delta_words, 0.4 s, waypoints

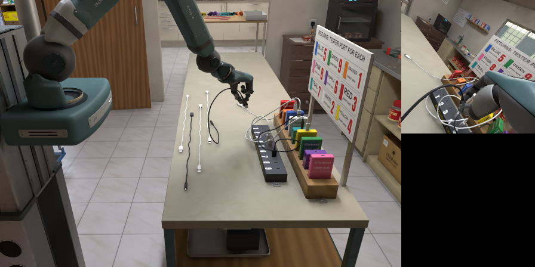R 150 434 1125, 18 96 20, 88 -25 41, 3, tips 17 34 124, 17 59 126, 7 45 63. Base. Camera 639, -1 45 89, 100 1 0

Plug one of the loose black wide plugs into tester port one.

R right 41 up 9 away 90 tipaway 10 cw 5 tipleft 7 close 3t503517494i502484494m500500500 B500500500
